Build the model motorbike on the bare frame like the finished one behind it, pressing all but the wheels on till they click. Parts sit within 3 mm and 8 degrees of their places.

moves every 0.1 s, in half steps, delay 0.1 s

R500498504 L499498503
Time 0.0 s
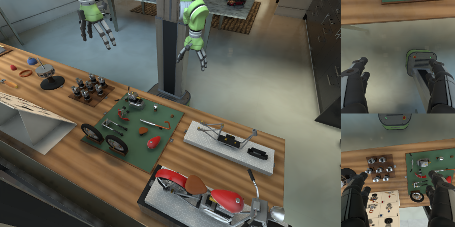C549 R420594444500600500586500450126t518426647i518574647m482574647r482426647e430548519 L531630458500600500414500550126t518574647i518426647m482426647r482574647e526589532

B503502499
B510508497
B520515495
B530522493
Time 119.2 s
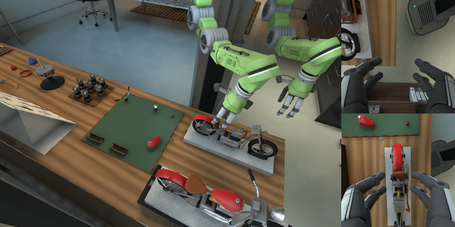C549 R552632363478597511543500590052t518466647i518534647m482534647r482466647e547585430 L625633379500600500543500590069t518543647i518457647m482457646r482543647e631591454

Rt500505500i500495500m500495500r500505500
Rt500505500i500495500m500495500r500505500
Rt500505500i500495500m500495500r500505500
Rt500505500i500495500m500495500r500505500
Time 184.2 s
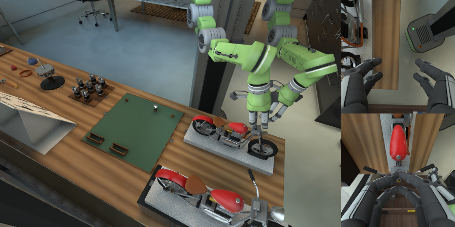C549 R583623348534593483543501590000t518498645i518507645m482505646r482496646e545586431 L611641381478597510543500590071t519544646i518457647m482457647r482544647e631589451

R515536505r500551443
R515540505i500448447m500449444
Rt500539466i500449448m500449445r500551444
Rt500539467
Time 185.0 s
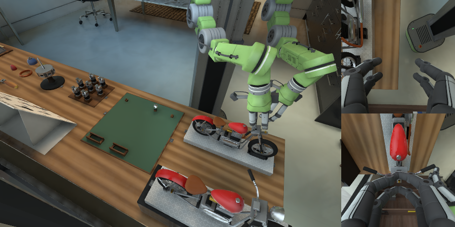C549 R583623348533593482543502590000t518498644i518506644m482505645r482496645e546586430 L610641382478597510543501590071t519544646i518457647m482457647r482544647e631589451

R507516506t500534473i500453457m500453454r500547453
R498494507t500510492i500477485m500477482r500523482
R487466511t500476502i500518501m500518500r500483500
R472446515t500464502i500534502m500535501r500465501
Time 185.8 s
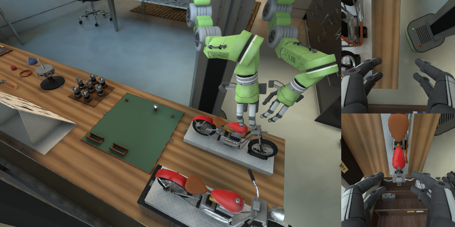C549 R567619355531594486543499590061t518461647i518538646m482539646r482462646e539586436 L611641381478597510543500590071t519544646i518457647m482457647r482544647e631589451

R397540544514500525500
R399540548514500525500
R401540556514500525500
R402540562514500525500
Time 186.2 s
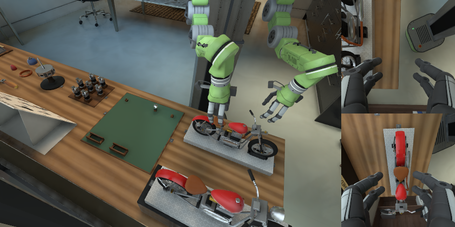C549 R544628365514599495543498590063t518460646i518539646m482539646r482461647e534586443 L611642381478597510543500590071t519544646i518457647m482457647r482544647e631589451

R403540564512500525500
R403542566512500525500
R406542567511500523500
R408542568511500522500
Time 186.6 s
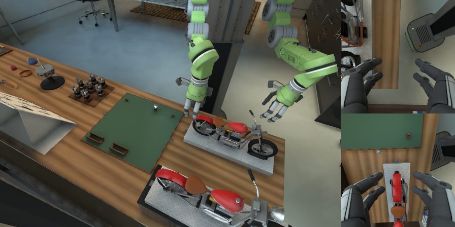C549 R523637379497600503543498590063t518460646i518539646m482539646r482461647e532589453 L611641381478597510543500590071t519544646i518457647m482457647r482544647e631589451

R410542572511500522500
R411544574511502522500
R411544575510502520500
R413542575508500516500
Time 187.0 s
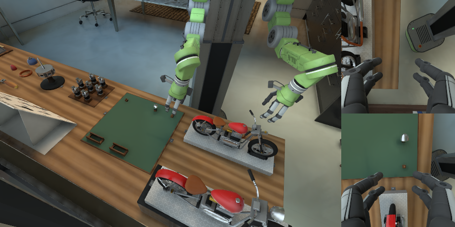C549 R503646395484598510544498590063t518460646i518539646m482539646r482461647e530592463 L611642381478597510543500590071t519544646i518457647m482457647r482544647e631589451

R422538569504500511500
R433536560
R456534541
R478530521
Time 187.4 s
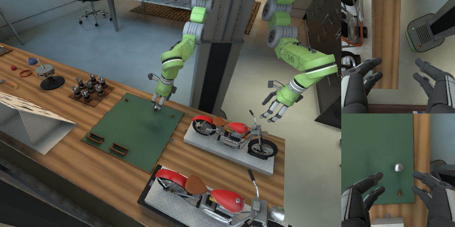C549 R488654407480597512544498590063t518460646i518539646m482539646r482461647e531596471 L611642381478597510543500590071t519544646i518457647m482457647r482544647e631589451

R492518507
hold
hold
hold
hold
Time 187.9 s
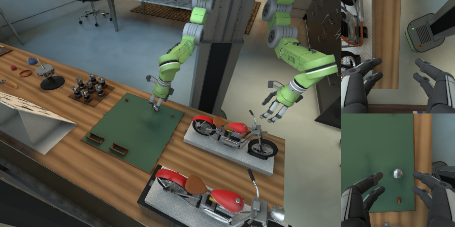C549 R487657408479597512544498590063t518460646i518539646m482539646r482461647e531597471 L611642381478597510543500590071t519544646i518457647m482457647r482544647e631589451

hold
hold
Re501472502
Re501472502
R503498501
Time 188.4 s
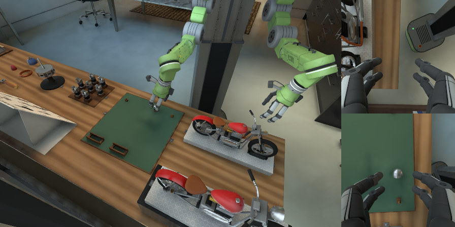C549 R487657408479597512544498590063t518460646i518539646m482539646r482461647e531594471 L611642381478597510543500590071t519544646i518457647m482457647r482544647e631589451

hold
R501498502
R499506503t500506500i500495500m500494500r500506500
R498518501501498502500t500511500i500489500m500489500r500511500
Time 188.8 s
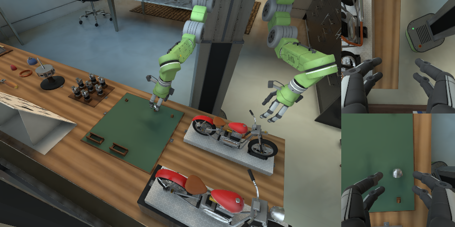C549 R488657408479597512544498590061t518461646i518539646m482539646r482461647e531594471 L611642381478597510543500590071t519544646i518457647m482457647r482544647e631589451

R500528500t500512500i500488500m500488500r500512500
R501534502t500512500i500488500m500488500r500512500
R501530502t500512500i500489500m500488500r500512500
R501520502t500512500i500489500m500488500r500512500
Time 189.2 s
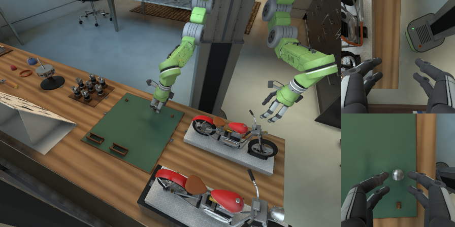C549 R487664408478597513544498590032t518477647i518525646m482524647r482476647e531597471 L611642381478597510543500590071t519544646i518457647m482457647r482544647e631589451

R501510502t500501500i500495500m500496500r500504500
Rt500505498i500493498m500493497r500508497
Rt500510495i500486494m500486494r500514494
R501500502t500516494i500478491m500479491r500521491
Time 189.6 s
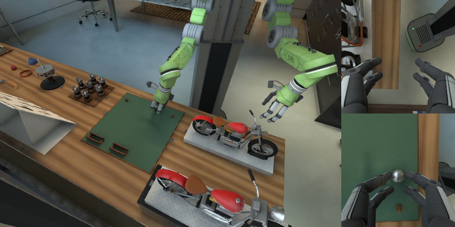C549 R487666408478597512544498590021t518482646i518519646m482514644r482486644e531597471 L611642381478597510543500590071t519544646i518457647m482457647r482544647e631589451

Rt500515494
Rt500516494i500477491m500489495r500511495
Rt500516494i500476491m500490496r500510496
Ri500476490r500511495
Rt500517493i500475489m500489495
Rm500488494r500512494
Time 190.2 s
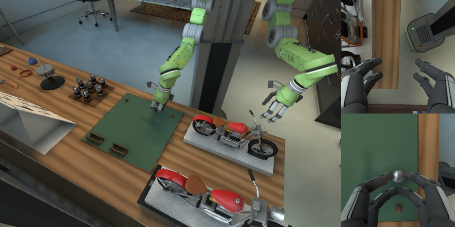C549 R487666408478597512544498590019t518483646i518518646m482506642r482495642e531597471 L611642381478597510543500590071t519544646i518457647m482457647r482544647e631589451

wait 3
R505478496
R513456489
R531446464
R552446441499498496500
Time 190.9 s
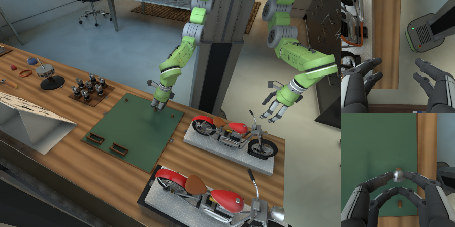C549 R489660406478597512544499590019t518483646i518518646m482506642r482495642e530595469 L611642381478597510543500590071t519544646i518457647m482457647r482544647e631589451

R566442427497498493500
R574442426496500491500
R580442426496500489500
R585444431495500487500
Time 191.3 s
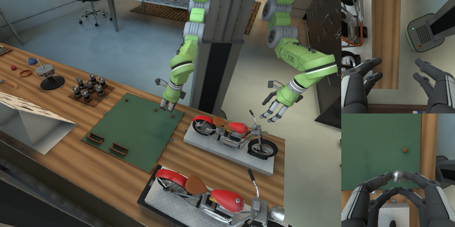C549 R504648389483598510543498590019t518483646i518518646m482506642r482495642e530590457 L611642381478597510543500590071t519544646i518457647m482457647r482544647e631589451

R589444435495500487500
R592448438493500488500
R595450441493500488500
R599452444492500486500
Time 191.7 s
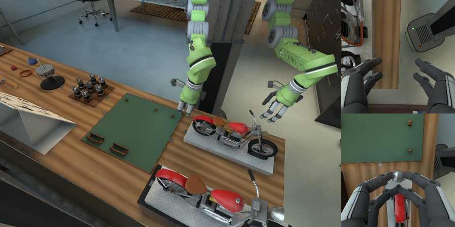C549 R524636375491599506543498590019t518483646i518518646m482506642r482495642e533584446 L611642381478597510543500590071t519544646i518457647m482457647r482544647e631589451

R599454446492500486500
R601456450493500488500
R604458453493500488500e529470454 Le499502498
R606460452492498486500
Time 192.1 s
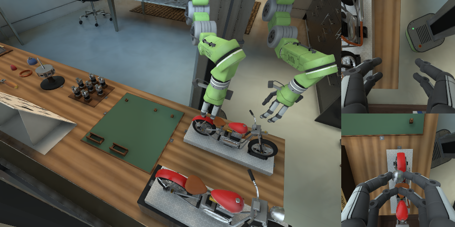C549 R547626363500600502542498591019t518483646i518518646m482506642r482495642e540579436 L611642381478597510543500590071t519544646i518457647m482457647r482544647e631590451

R607462456492498486500
R608464458490500487500
R608468458490500487500
R607474460490500485500
